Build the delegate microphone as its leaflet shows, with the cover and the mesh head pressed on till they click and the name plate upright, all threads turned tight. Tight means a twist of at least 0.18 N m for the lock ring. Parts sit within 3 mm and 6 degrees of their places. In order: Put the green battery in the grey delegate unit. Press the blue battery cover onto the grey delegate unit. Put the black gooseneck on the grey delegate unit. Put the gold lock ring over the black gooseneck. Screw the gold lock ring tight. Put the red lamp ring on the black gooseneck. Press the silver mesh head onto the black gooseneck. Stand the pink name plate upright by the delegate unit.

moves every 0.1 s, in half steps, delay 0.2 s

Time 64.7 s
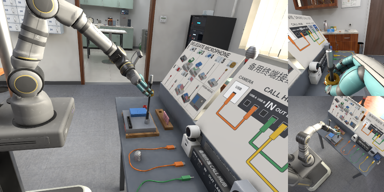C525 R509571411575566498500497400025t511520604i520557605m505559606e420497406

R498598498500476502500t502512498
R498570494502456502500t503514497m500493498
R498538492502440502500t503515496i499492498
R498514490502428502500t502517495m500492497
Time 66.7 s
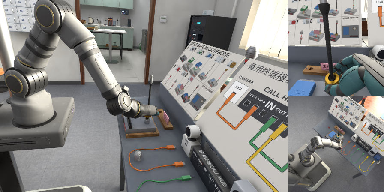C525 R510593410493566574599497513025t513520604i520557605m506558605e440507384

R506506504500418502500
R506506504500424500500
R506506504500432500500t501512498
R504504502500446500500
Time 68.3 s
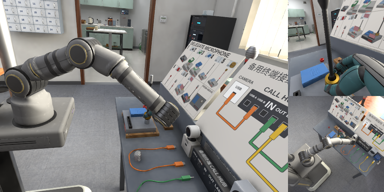C525 R511594410444566549564497577025t513520605i520557605m505558605e456527383

R500502502498500490500
R500502502495500488500
R500502502496500490500
R500502500t500517496
R500504500498500496500
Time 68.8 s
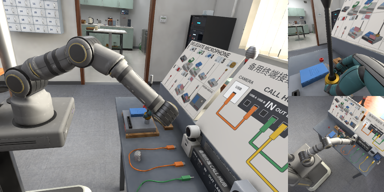C525 R511595411447569549564495577025t513520605i520557605m505558605e455526383

R500508500
R500512500
R500512500
R500514500
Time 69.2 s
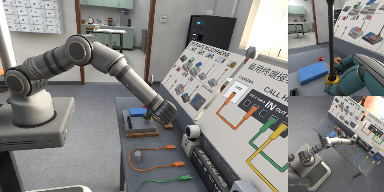C525 R511596411449571548564495577025t512520605i520557605m505558605e455526384

R500514500
R500512500
R500510500
hold
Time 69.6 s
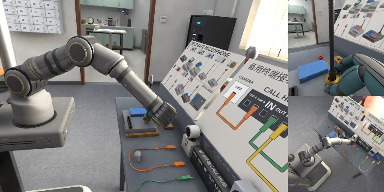C525 R511598411449571548564495577025t512520605i520557605m505558605e456527384

hold
hold
R500504498500506500500t501516495i499493498m500493498
R500504498500514500500t500515496m500494498
R498504496500532500500t500514496
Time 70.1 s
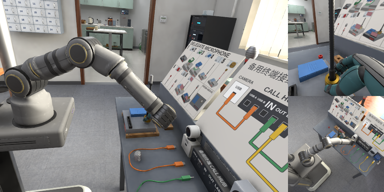C525 R511599411449571548564495577025t513520605i520557605m505558605e456527383

R496504494500552500500
R492504492498572500500i499494499
R490504490498588502500t500514497
R488504493498596502500
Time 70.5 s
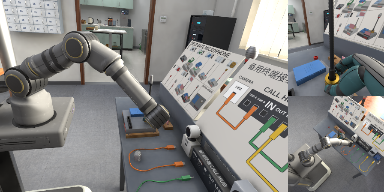C525 R511599411460571558579494562025t513520604i520557605m505558605e452520383

R486506493498600502500
R486506493498602502500
R484506495498602502500t500513497m500495499
R484506497498602504500
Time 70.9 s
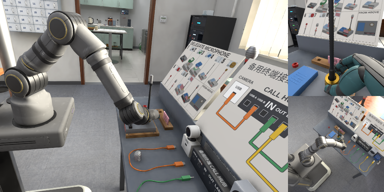C525 R510599410492571570598494517025t513520605i520557605m506558605e441509385

R484506499498602504500
R484506501498600504500
R484506503498600502500
R486506505498598502500
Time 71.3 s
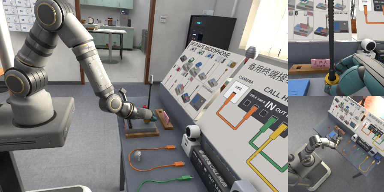C525 R510599410528571565594494466025t513520605i520557605m506558606e433501391

R486506507500598502500
R488506509500598504500
R489506511500600504500
R491506510500602504500
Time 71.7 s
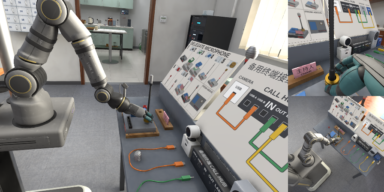C525 R510599411556571544566495425025t512520604i520557605m506559606e429500402

R493506512500604504500
R495506512500604504500
R497506512500604504500
R499506512500602502500m499493497
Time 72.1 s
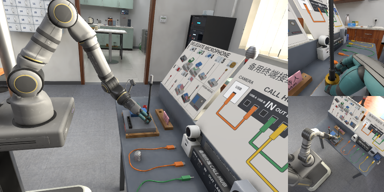C525 R510599411570571511520495402025t512520604i520557605m506559606e432503412

R501504512500602502500
R503504512500602502500
R505504512500602502500
R504504510500600502500
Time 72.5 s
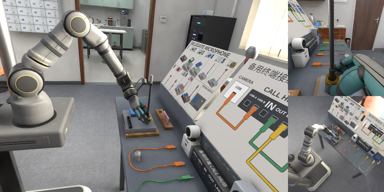C525 R510599411566571474468495405025t512520604i520557605m505559605e440513419

R506504510500596502500
R506504506500582500500
R506502504500564500500
R506502502500542500500
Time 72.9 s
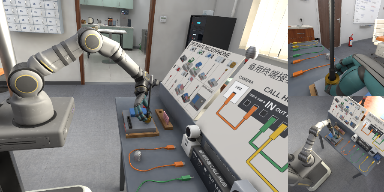C525 R510599412545571446427495432025t512520604i520557605m505559605e450527423

hold
hold
R502502500
hold
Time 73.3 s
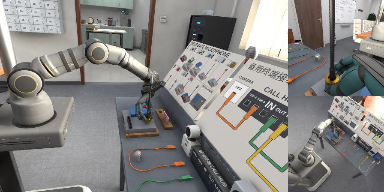C525 R510599412534571439416495446025t513520604i520557605m505559605e454534423

hold
R500500500
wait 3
R502502500500498500500t500508498i499495499m500495499
R502502500500494500500t500502500i500499500m500499500
R500502500500490500500t500499500i500501500m500501500
R500502498500482498500t500499500i500501500m500501500
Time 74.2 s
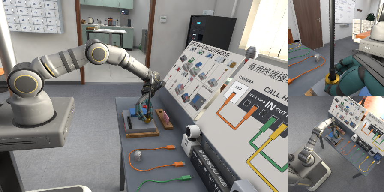C525 R510599412534571439416495446026t513520604i520557606m505559605e453534423

R496502498502466498500t499498500i500502500m500502500
R494502496502444496500t499497500i499502500m500502500
R490502494504418496500t500494500i499507500m500506500
R488502493506396496500m500505500
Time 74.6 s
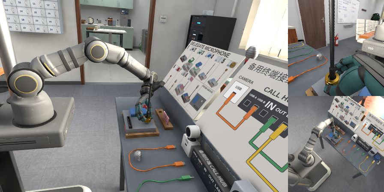C525 R510600412541571443422495438030t513518605i521560606m505561606e451528423

R485502489508380498500
R485504487508372500500i500501500
R485506487506368504500
R485508487504368506500
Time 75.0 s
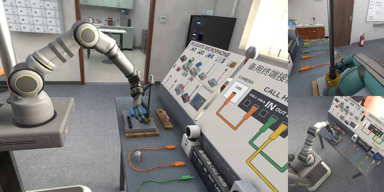C525 R510600411566570473463499407041t513513605i520566606m505566606e439511418

R487508487502376506500
R489508485502386506500
R493506484502396504500
R497506484502402504500
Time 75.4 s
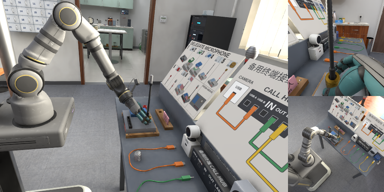C525 R509600411568571520529500404041t513513605i520566606m505567606e430501410

R503502484502404502500
R505502484502406500500
R507502486502404500500
R509502488502404502500
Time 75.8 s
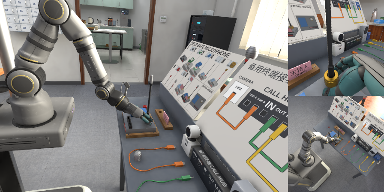C525 R509600410548572551572501431041t513513605i520566606m505567606e430500399

R511502489502400502500
R514502491502394502500
R516500493502386502500
R518500497502378500500
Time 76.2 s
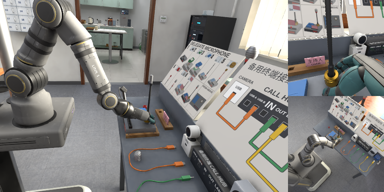C525 R509600410518572568596501473041t513513605i520566606m505567606e435503387

R516500499502376500500
R514500501502380500500
R510502504500394502500
R506502504500418502500
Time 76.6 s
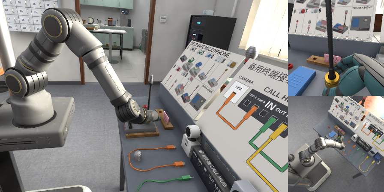C525 R511600410477571567594499534041t513513605i520566606m505567606e447515381

R504502502500442502500
R502500502500466500500
hold
hold
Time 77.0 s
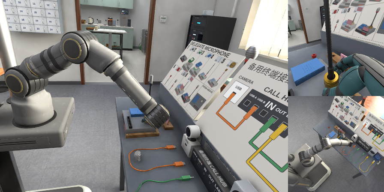C525 R511600410450571550571500570041t513513605i520566606m505567606e455526381

hold
hold
hold
hold
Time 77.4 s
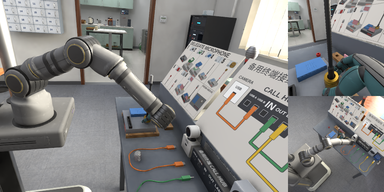C525 R511600410448571548568500573041t513513605i520566606m505567606e455526381

hold
R500500502
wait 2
R500496500500502500500t500505500i500494500m500495500
R498494500m500494500
R498494498500504500500t500505500i500494500m500494500
Rt500505500i500493500m500494500
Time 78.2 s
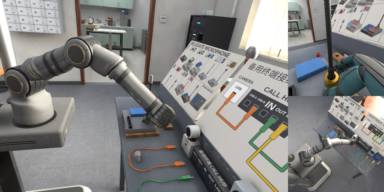C525 R511600411448571548568500573034t513516605i520562606m505563606e455526382

R500500500500504500500i500493500m500494500
R500500500t500499500m500494500
Rt500504499i500497499m500498499
R498500500500504500500t501510498i499495498m500497498
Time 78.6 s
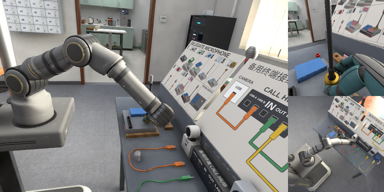C525 R511600411449571549570500572028t513517605i520557606m505558606e455525382

R498500498500508500500t501515497i499494498m500495498
R498500496500518502500m500495498
R496500494500536502500i499492498m500494498
R492500492498556502500
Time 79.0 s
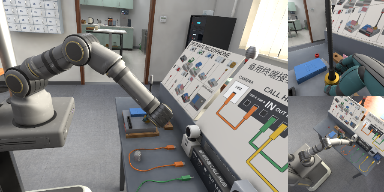C525 R511600411451571551572500569026t513519604i520557606m505558605e454524381

R490502490498578500500m500493498
R488502491498592500500e428418498
R484502491498602502500
R482504493498604502500
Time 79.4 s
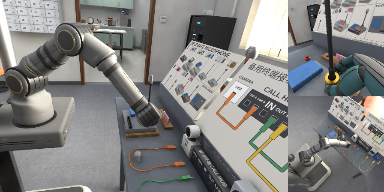C525 R511600411470571564591500542026t512519604i520557606m506558606e447515381

R482504495498606502500
R482504495498606502500
R482504497498604502500
R482502499498600502500
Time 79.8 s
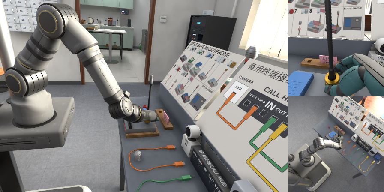C525 R510600410508571570599500489026t512519604i520557606m506558606e436505384

R482502503498598502500
R484502505498598502500
R484502507500598502500
R484502509500598502500e486502591
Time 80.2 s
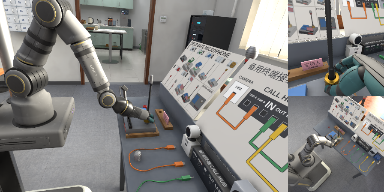C525 R510600410541571558581500442026t513520604i520557606m506558606e431500394

R487504511500598502500
R489504513498600502500t502512497m499492497
R491502512498604502500
R493502514498606502500
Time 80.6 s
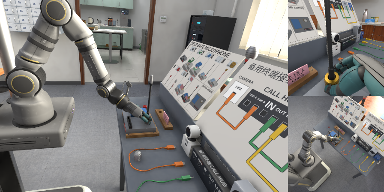C525 R509600411564570531544501410026t513520604i521557606m506558606e430501407

R495502514500608504500
R497502516500608502500
R499502516500608502500
R501500516500606502500
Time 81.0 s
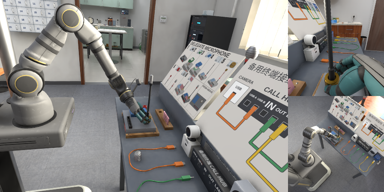C525 R510600411571571493490500400026t513519604i520556606m505558605e436507415

R503500514500606502500
R505500512500602502500
R506500510500594500500
R506500508500576500500
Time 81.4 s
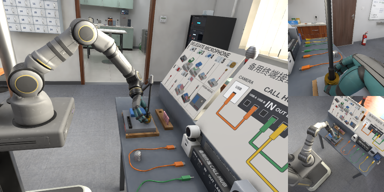C525 R509600411556571457440500420026t513519604i520557606m505558605e446520421

R504500506500554498500
hold
hold
R502498502500506500500
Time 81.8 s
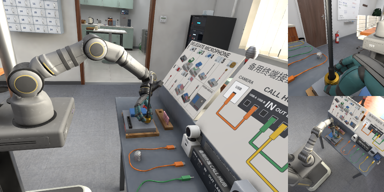C525 R510600412539571441417500445026t514519604i520557606m505558605e453531422

hold
hold
hold
hold
